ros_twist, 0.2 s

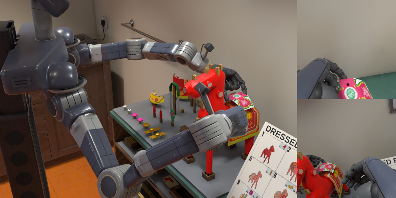R 508 -378 339, 3 86 -51, 99 4 13, 29, tips 15 25 124, 21 69 125, 4 69 125, -12 70 122, -28 72 109. L 674 -126 273, 22 -67 -71, -95 -31 0, 48, tips 14 -2 124, 15 -86 125, 6 -43 69, -10 -41 62, -21 -40 56. Base. Camera 134 -1200 832, 18 88 -44, 98 -21 -4

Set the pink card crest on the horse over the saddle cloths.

right_twist: {linear: {x: 0.000, y: 0.000, z: 0.000}, angular: {x: 0.00, y: 0.00, z: 0.00}}
right_gripper: {position: 0.029}
right_thumb: {thumb_x: 0.000, thumb_y: 0.000, thumb_z: 0.000}
right_index: {index_x: 0.000, index_y: 0.000, index_z: 0.000}
right_middle: {middle_x: 0.000, middle_y: 0.000, middle_z: 0.000}
right_ring: {ring_x: 0.000, ring_y: 0.000, ring_z: 0.000}
right_little: {little_x: 0.000, little_y: 0.000, little_z: 0.000}
left_twist: {linear: {x: -0.001, y: 0.000, z: -0.007}, angular: {x: 0.00, y: 0.00, z: 0.00}}
left_gripper: {position: 0.033}
left_thumb: {thumb_x: 0.000, thumb_y: 0.000, thumb_z: 0.000}
left_index: {index_x: 0.000, index_y: 0.000, index_z: 0.000}
left_middle: {middle_x: 0.000, middle_y: 0.000, middle_z: 0.000}
left_ring: {ring_x: 0.000, ring_y: 0.000, ring_z: 0.000}
left_little: {little_x: 0.000, little_y: 0.000, little_z: 0.000}
cmd_vel: {linear: {x: 0.000, y: 0.000}, angular: {z: 0.00}}
